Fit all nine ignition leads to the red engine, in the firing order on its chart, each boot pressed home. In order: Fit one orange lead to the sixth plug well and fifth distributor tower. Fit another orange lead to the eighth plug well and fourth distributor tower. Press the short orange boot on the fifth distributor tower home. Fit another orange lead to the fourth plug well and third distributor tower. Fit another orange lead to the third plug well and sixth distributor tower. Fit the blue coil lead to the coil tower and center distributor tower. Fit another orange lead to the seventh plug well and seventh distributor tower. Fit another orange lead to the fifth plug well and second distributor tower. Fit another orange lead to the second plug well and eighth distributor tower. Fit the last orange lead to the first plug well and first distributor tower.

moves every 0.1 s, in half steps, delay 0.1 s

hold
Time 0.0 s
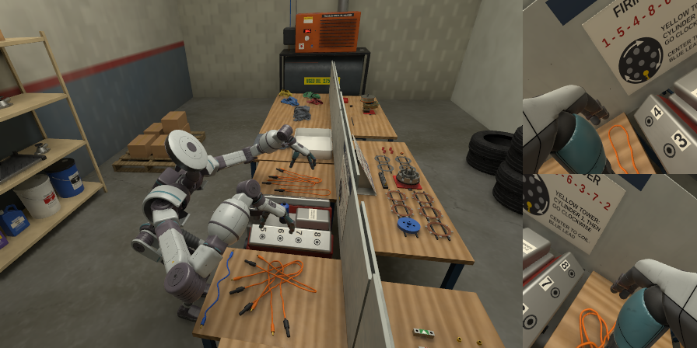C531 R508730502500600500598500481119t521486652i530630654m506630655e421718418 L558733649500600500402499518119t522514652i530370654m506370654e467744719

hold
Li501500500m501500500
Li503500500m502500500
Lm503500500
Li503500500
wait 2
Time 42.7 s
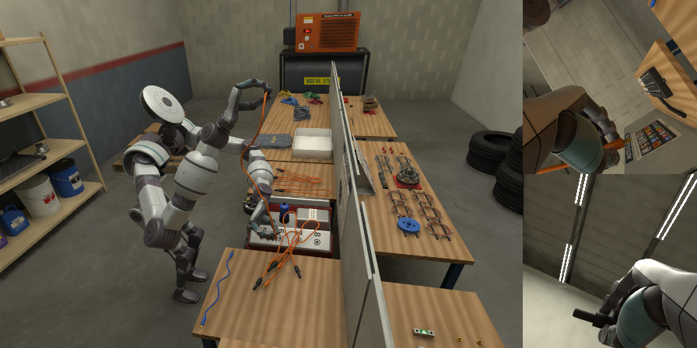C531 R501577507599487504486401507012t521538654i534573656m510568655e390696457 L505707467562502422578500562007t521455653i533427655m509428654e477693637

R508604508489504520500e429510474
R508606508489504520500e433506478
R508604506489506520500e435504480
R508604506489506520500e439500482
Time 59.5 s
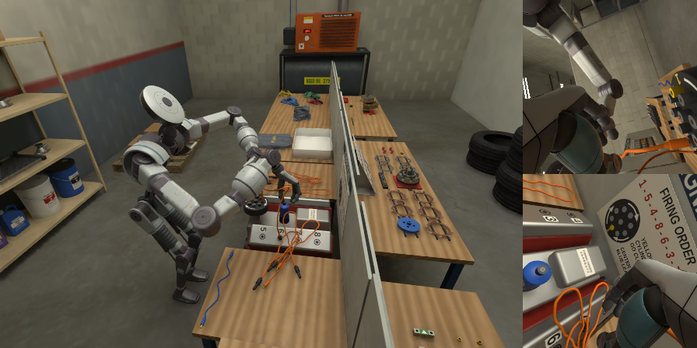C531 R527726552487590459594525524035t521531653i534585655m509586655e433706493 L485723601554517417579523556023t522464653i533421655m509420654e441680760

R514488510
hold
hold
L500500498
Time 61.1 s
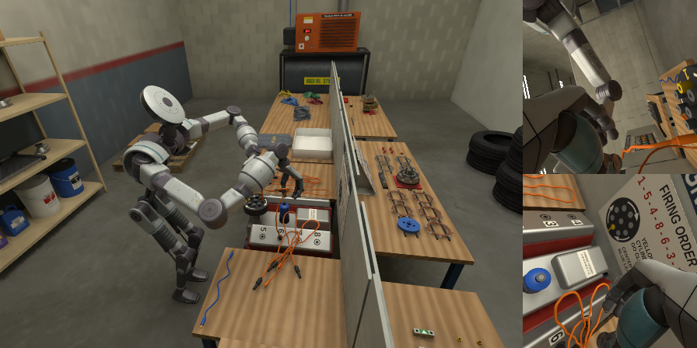C531 R528716553481590460593530523035t521531653i534585655m509586655e438700497 L486715600558517421576523561023t522464653i533421655m509420654e439679761

R498400502e512414494 L500402498500478500500
R500398500e506388486 L500398496500478500500
R500408498e504404492 L500400496500478500500
R500426500e502424496 L502402496500478498500
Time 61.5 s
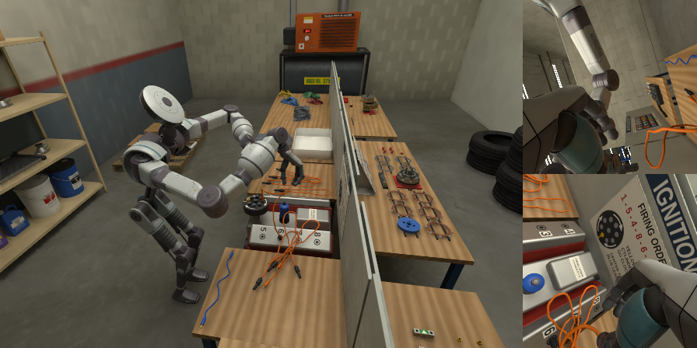C531 R528696554481589460593530522035t521531653i534585655m509586655e440681496 L487694600570518431565523572023t522464653i533421655m509420654e435678764

R502450500e498444496 L502412498498480498500
Re496470496 L502428498498484500500
L502448500498488500500
R500502498 L502476500
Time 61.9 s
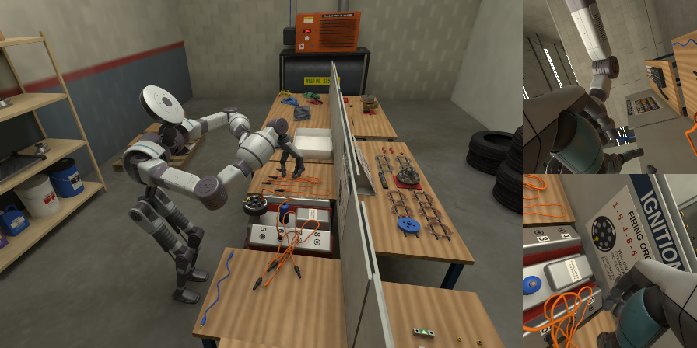C531 R528689554481590460593530523035t521531653i534585655m509586655e440673495 L488678600578518440556523580022t522464653i533421655m509420654e436682763

hold
hold
hold
hold
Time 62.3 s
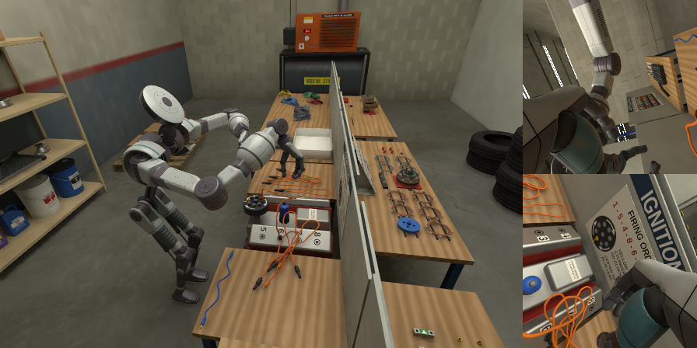C531 R528689554481590460593530522035t521531653i534585655m509586655e440673495 L488678600579518441555523580022t522464653i533421655m509420654e436683763

hold
R500498500 L500500498
hold
L498500498
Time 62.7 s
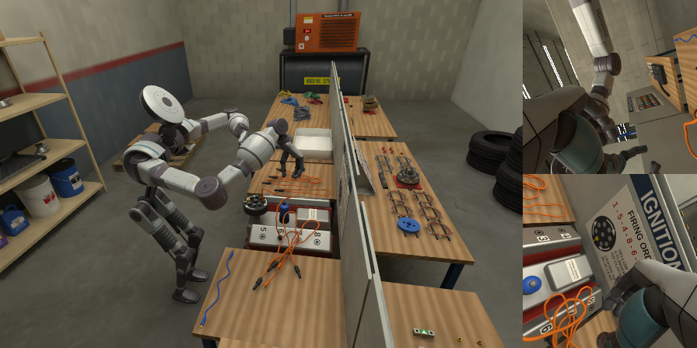C531 R528689553481590460593530522035t521531653i534585655m509586655e440673495 L488678600579518441555523580022t522464653i533421655m509420654e436683763

hold
hold
hold
hold
